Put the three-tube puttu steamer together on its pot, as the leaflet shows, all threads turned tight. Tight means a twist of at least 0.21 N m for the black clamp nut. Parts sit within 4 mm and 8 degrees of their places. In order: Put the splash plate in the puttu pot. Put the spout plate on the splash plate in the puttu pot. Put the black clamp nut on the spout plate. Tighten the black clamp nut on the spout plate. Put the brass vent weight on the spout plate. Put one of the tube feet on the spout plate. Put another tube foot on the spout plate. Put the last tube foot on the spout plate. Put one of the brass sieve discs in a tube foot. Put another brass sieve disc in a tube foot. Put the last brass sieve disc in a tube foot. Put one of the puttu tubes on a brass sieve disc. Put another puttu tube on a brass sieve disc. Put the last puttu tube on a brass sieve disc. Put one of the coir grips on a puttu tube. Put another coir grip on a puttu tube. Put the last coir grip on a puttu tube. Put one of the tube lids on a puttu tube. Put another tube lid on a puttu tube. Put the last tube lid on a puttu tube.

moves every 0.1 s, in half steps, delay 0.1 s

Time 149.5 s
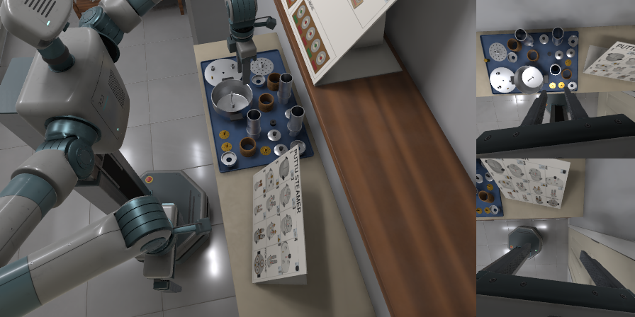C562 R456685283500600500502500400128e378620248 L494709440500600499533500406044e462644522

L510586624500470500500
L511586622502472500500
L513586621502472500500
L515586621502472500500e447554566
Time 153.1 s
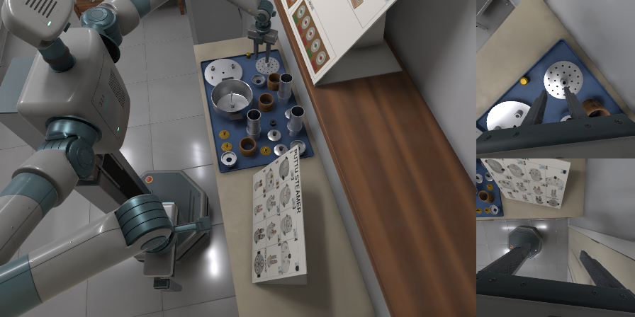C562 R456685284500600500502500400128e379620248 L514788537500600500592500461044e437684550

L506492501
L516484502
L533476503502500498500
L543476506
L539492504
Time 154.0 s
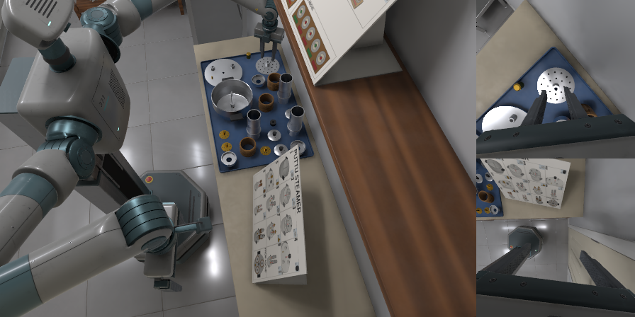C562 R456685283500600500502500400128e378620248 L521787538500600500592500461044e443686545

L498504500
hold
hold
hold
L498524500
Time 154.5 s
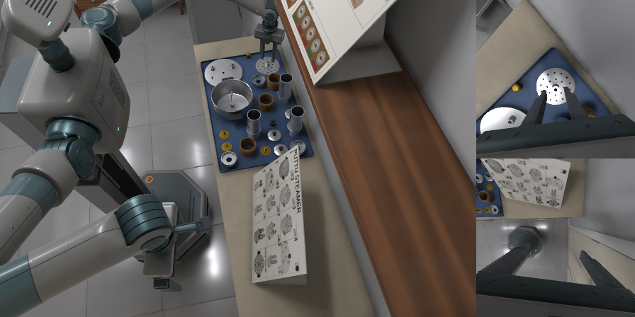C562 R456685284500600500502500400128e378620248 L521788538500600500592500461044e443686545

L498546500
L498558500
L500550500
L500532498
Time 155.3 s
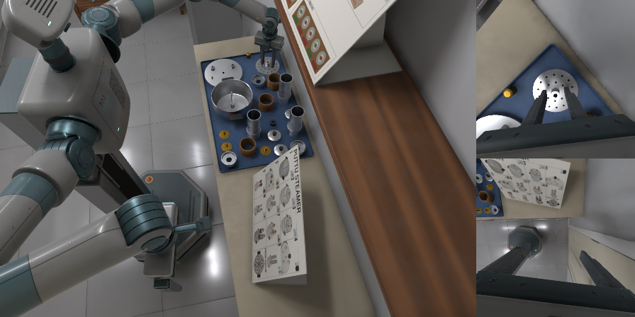C562 R456685284500600500502500400128e378620248 L522798539500600500592500461044e445691543

hold
L498498500500500500464
hold
hold
L498498498
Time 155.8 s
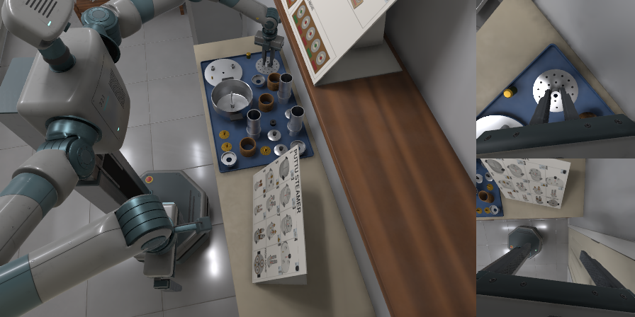C562 R456685284500600500502500400128e378620248 L522798539500600500592500461021e445691543

hold
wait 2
L495476495
L490454489498498500500e492470511
L480426473
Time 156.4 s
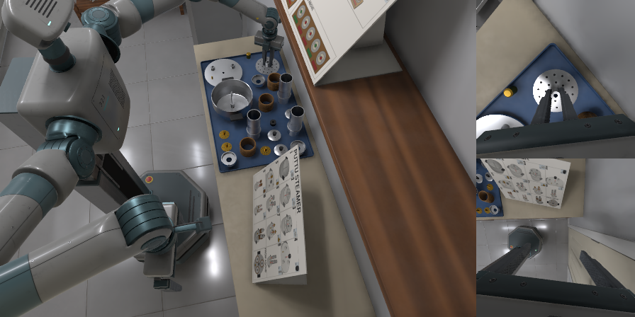C562 R456685284500600500502500400128e378620248 L521795538500600500592500461021e445690543

L463410453
L447410427500496500500
L435416410
L427428397500494502500
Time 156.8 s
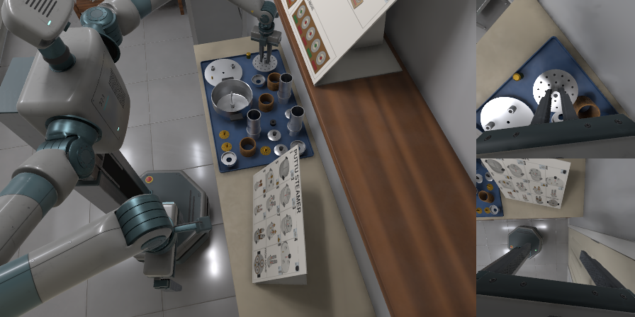C562 R456685284500600500502500400128e378620248 L515782529501600500593499463021e438681549

L421436390498494502500
L419444384498494502500
L416448383498494502500e487472510
L416454381
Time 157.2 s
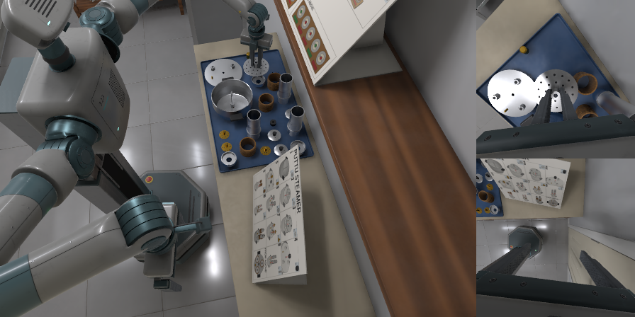C562 R456685284500600500502500400128e379620248 L503773511501600500594499466021e434677552

L414456381498494502500
L414460381
L416462383498494500500
L421464390
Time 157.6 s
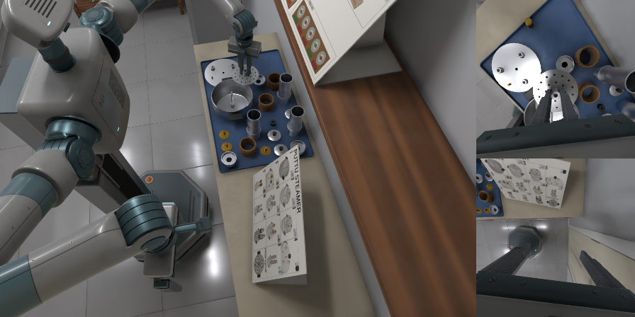C562 R456685283500600500502500400128e379620248 L491767493501600500595500468021e434674552

L429470399498494502500
L439482416
L452496432e533498477
L465514455500498500500
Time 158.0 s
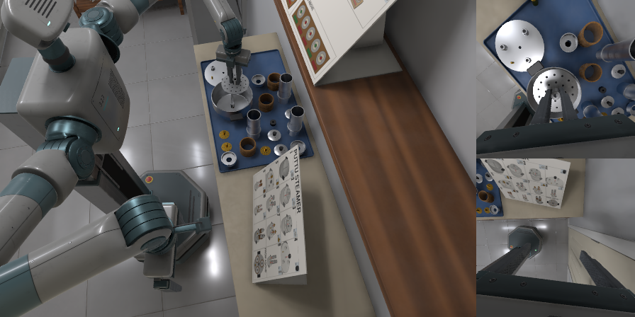C562 R456685283500600500502500400128e379620248 L481764479500600500596500471021e439674549

L478524473
L488526488
L493520495
L496512501
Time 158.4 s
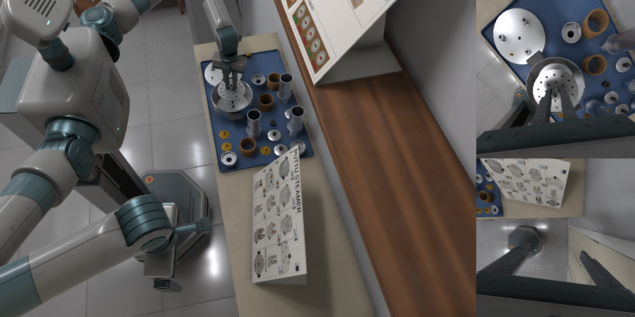C562 R456685283500600500502500400128e379620248 L479767475500600500596500471021e441675547

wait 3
L498498500
hold
hold
L498502500
L498506502
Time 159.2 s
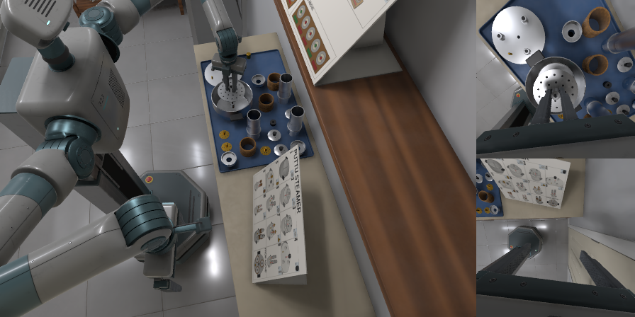C562 R456685283500600500502500400128e379620248 L479768475500600500596500471021e441676547

L498510502
L498510502
L498510500
L498510500
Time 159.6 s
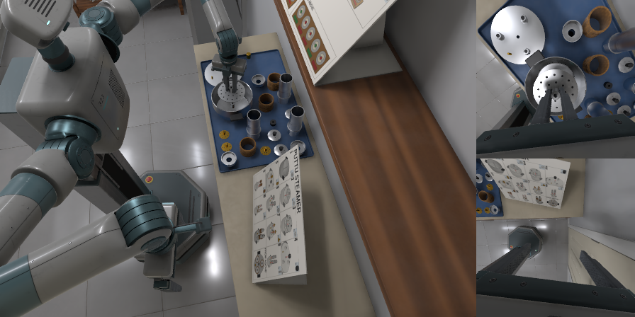C562 R456685283500600500502500400128e379620248 L479770475500600500596500471021e441677547

L498510500
L498510500
hold
hold
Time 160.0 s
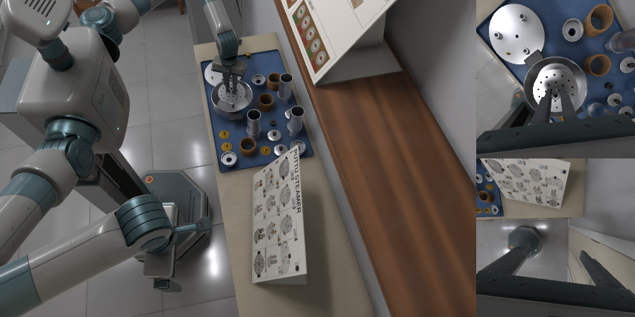C562 R456685283500600500502500400128e379620248 L479772475500600500596500471021e442678547

L498500500
hold
hold
L498518500
L496540501
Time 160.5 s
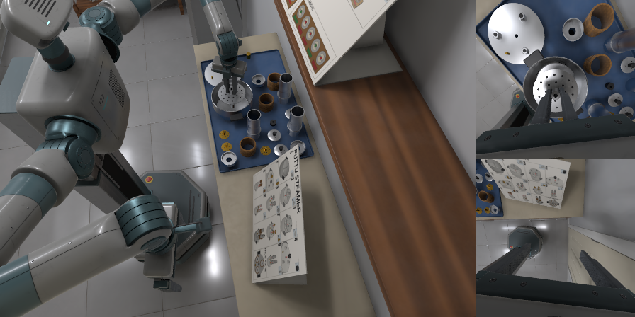C562 R456685283500600500502500400128e379620248 L479773475500600500596500471021e442678547

L496564501
L498574500e514534486
L498570500500500500500
L498560500
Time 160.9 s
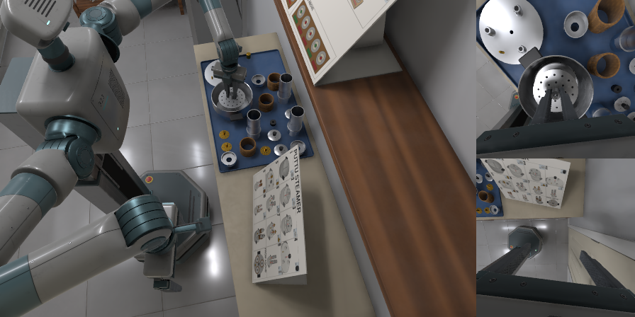C562 R456685283500600500502500400128e379620248 L479783475500600500596500471021e444683545

L498544502
L498532502
hold
L498508500
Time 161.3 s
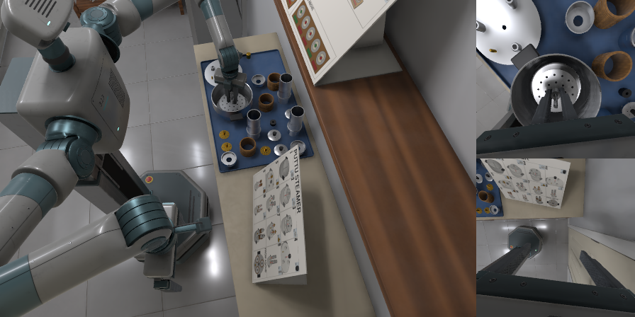C562 R456685283500600500502500400128e379620248 L479790475500600500596500471021e444686544

hold
hold
hold
L498500500500500500523
hold
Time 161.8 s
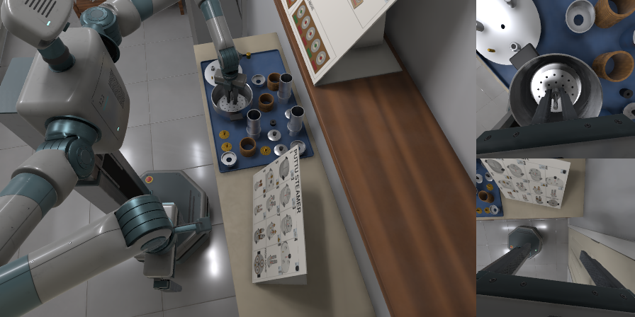C562 R456685283500600500502500400128e379620248 L479790475500600500596500471021e444687544

hold
hold
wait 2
L498470500
L498440500
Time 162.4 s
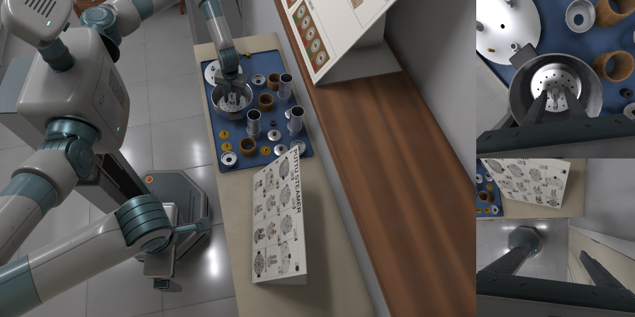C562 R456685283500600500502500400128e379620248 L479790475500600500596500471044e444687544

L498414500
L498410500
L496432503
hold
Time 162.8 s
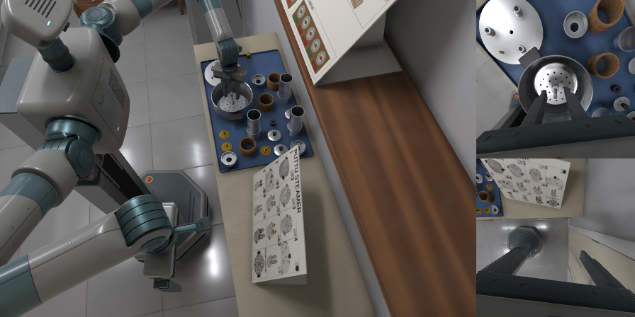C562 R456685283500600500502500400128e379620248 L479778475500600500596500471044e443682546

hold
hold
L498498500
hold
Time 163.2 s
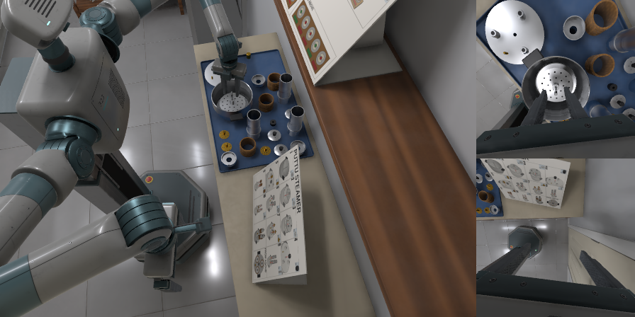C562 R456685283500600500502500400128e379620248 L479775475500600500596500471044e442680547

L496496503500500500540
L495480511500498500540e493482507
L494466525500496500540
L487466552500490500540
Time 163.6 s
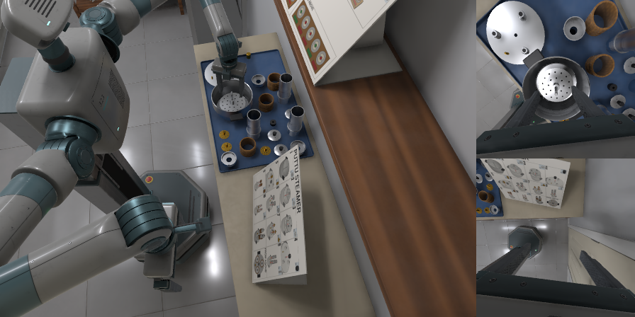C562 R456685283500600500502500400128e379620248 L478773476500600500596500472090e441678548

L481478580500484500538
L475498609500480500500
L470512628500476500500
L468522640500474500500
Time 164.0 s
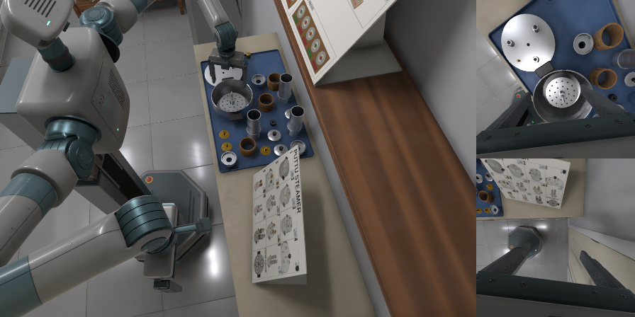C562 R456685283500600500502500400128e379620248 L475771490500600500598500481128e428677556

L466528644500472500500
L466530644500472500500
L468532642500472500500
L471530634500474500500
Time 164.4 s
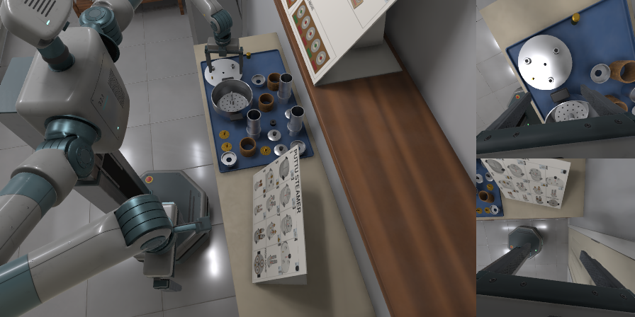C562 R456685284500600500502500400128e379620248 L470776513500600499600500496128e409678563

L471530621502476500500
L476532598502480500500
L481536576502486500500
L487540548502490500500
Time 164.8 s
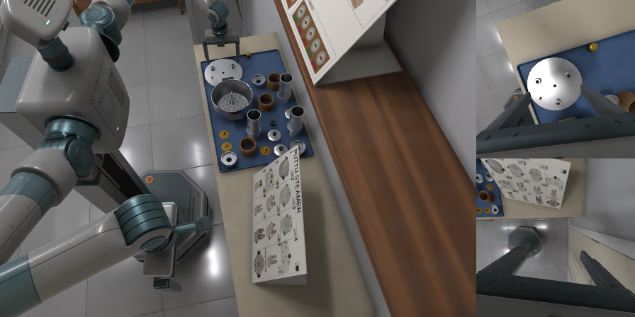C562 R456685284500600500502500400128e379620248 L466781530500600499600500508128e398678566

L492538527e502498502
L495532511
L499522504
hold
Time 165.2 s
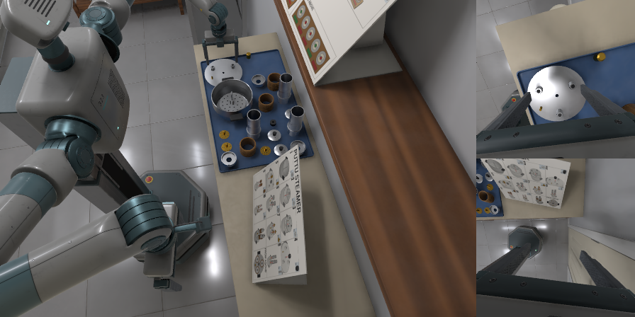C562 R456685284500600500502500400128e379620248 L466787533500600500599500510128e399679566

L498504500500500498500
hold
hold
hold
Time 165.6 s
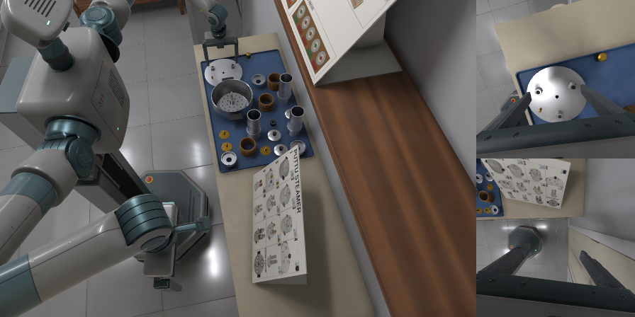C562 R456685284500600500502500400128e379620248 L466788533500600500599500510128e399679566

L498520500
L498540500
L498550500
L500542498
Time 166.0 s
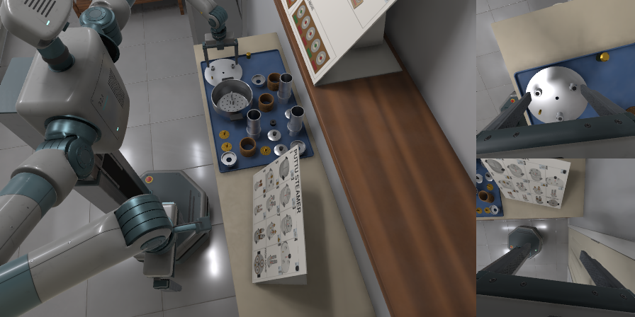C562 R456685284500600500502500400128e379620248 L466793533500600500600500510128e401680565

L498526498
hold
hold
hold
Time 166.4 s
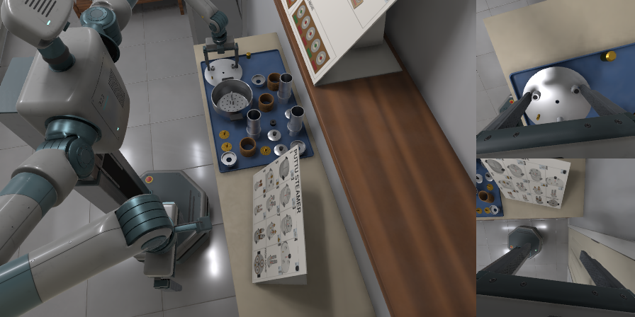C562 R456685284500600500502500400128e379620248 L465796533500600500599500510128e402681565

hold
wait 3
L500498500500500500481
hold
hold
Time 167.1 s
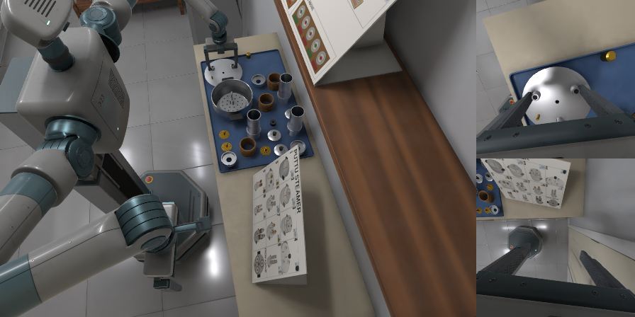C562 R456685284500600500502500400128e379620248 L466796533500600500600500510122e402681565

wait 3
L498486500
L498472502
L496454517
L492440531500498502500
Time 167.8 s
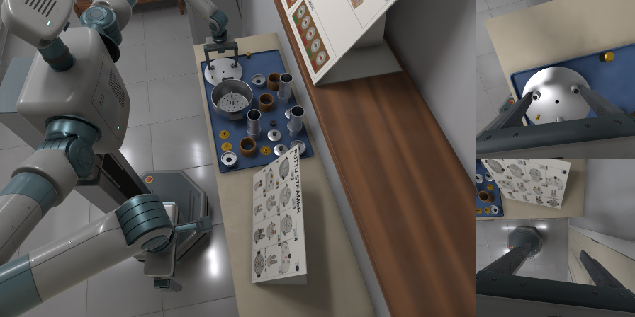C562 R456685284500600500502500400128e379620248 L466793534500600500600500510122e401680565

L490418532
L495400519500500500500
L500398498500502500500
L505408477500506500500
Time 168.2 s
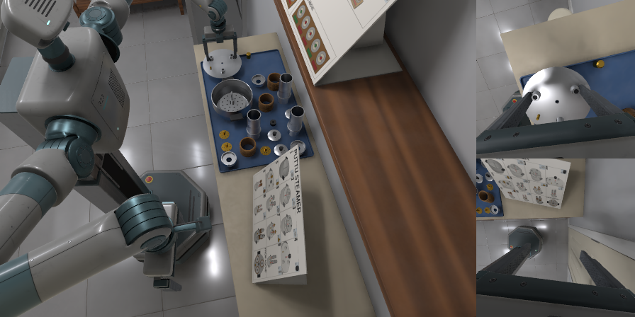C562 R456685284500600500502500400128e379620248 L465780538500600500599500510122e393677567

L512428446500512500500
L521444418500518500500
L529456393500524500500
L533462376500528500500e592488481
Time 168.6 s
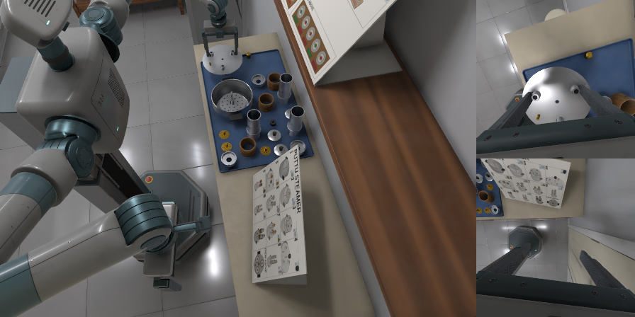C562 R456685284500600500502500400128e379620248 L468770527500600501600500502122e398676566

L535464368500530500500
L535466366500530500500
L533466366498530500500
L531466366498530500500
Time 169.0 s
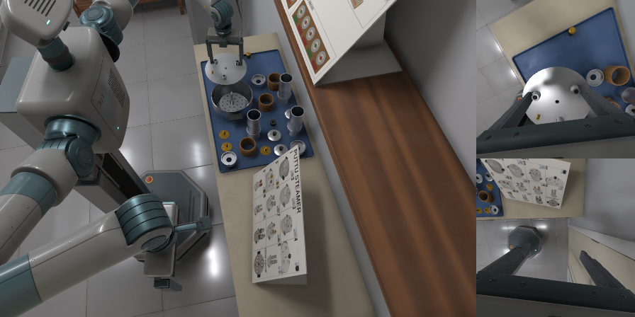C562 R456685284500600500502500400128e379620248 L474766507500600501599501486122e414675562

L530468374498528500500e610486452
L528474385498526500500e602488451
L524486404498520500500e588492453
L517500423498516500500e571500459
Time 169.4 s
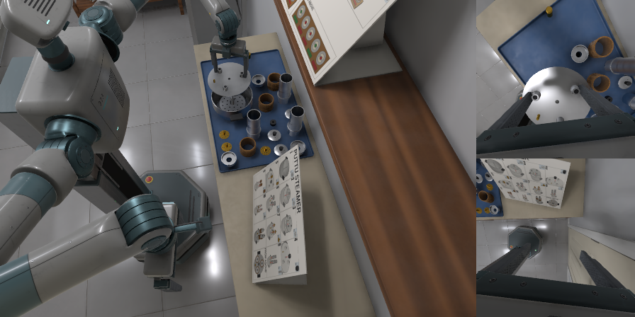C562 R456685283500600500502500400128e379620248 L479762489499600501596501472122e431673554

L511512448498512498500e550504469
L506522469
L502524486
L499520496
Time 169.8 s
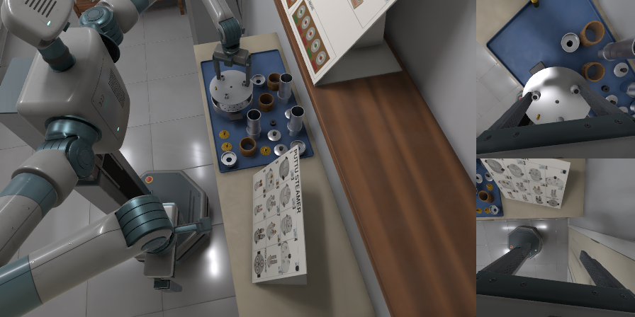C562 R456685283500600500502500400128e379620248 L481765482500600501594500467122e437674551

L498510498500500500500
hold
L498498498
hold
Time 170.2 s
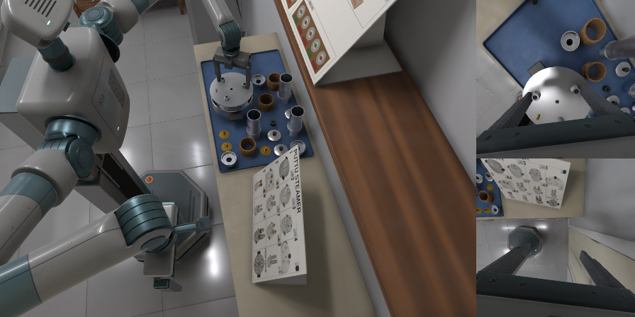C562 R456685284500600500502500400128e379620248 L481766482500600501594500467122e437675550

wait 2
L498498500498500500500
L498502500498502500500
L498506500
L496510501498502500500
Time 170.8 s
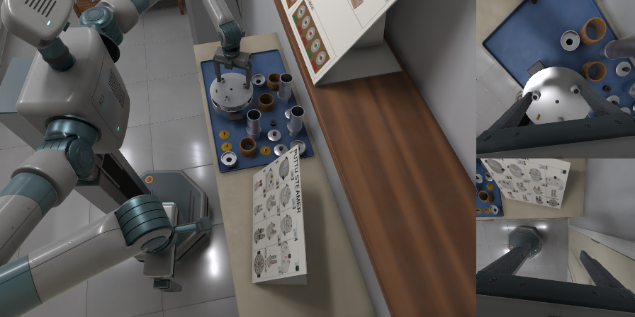C562 R456685283500600500502500400128e379620248 L481767482500600500594500467122e437675550

L496512501
L496512501
L496512501
L498510500
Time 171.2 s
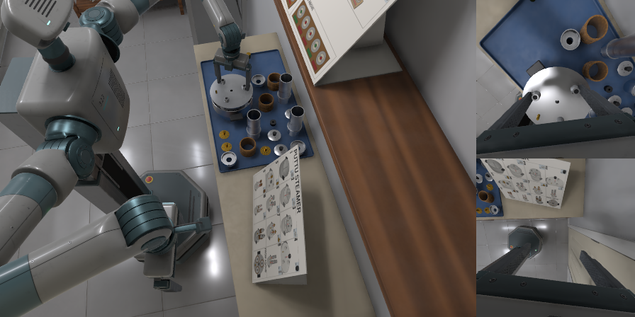C562 R456685283500600500502500400128e379620248 L481769482500600500594500466122e437676550

L498510500
L498510500
L498512500
L498512500
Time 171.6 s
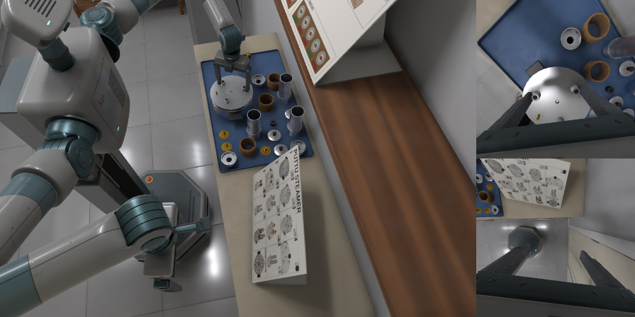C562 R456685283500600500502500400128e379620248 L481771482500600500594500466122e438677550

L498512500
L498512500
L498512500
L498512500
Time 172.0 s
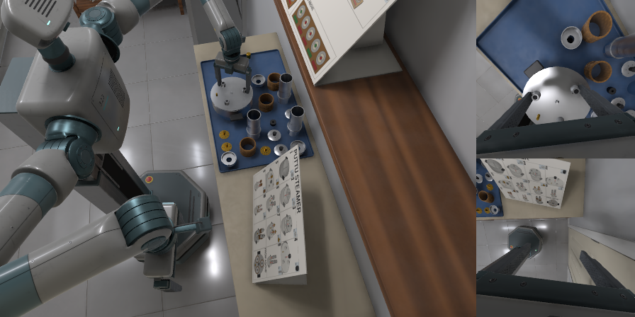C562 R456685283500600500502500400128e379620248 L481774482500600500594500466122e438678550

L498508500
L496504501
hold
hold
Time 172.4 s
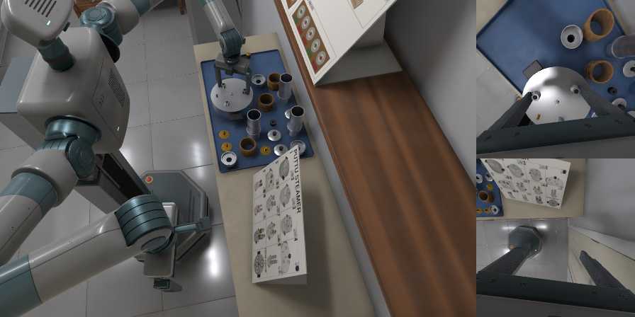C562 R456685283500600500502500400128e379620248 L481775481500600499594500466122e438679550

hold
hold
L498500500500500500510
hold
hold
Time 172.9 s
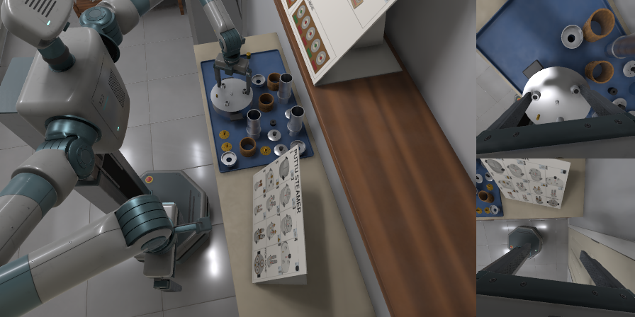C562 R456685283500600500502500400128e379620248 L481776482500600499594500466128e438679550

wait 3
L498486502502500500500
L498472502
L498458500
L498452500
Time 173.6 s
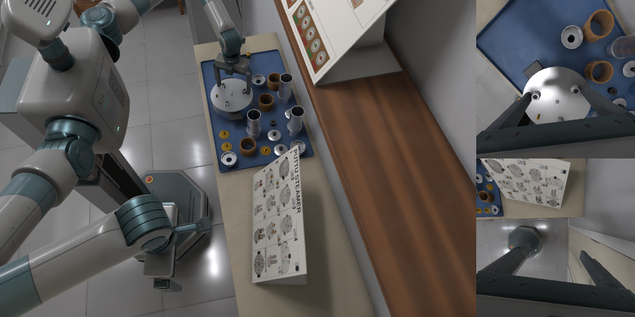C562 R456685283500600500502500400128e379620248 L481774482500600500594500466128e438679550

L498462500
hold
hold
hold
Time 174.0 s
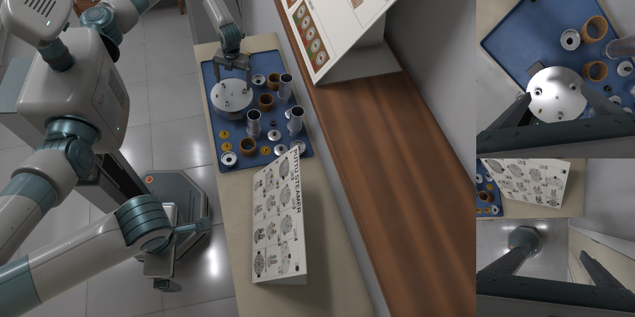C562 R456685283500600500502500400128e379620248 L481768482500600500594500466128e437676550

hold
L518494485500490500460e524490484
L538488470500480500460
L564480450500466500460
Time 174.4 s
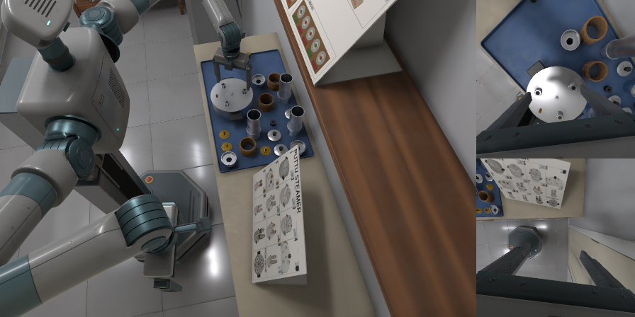C562 R456685284500600500502500400128e379620248 L482768481500600500595500468096e440675549

L578478440500458500460
L587474433500454498473
L591474432500452498500
L591474432500452498500
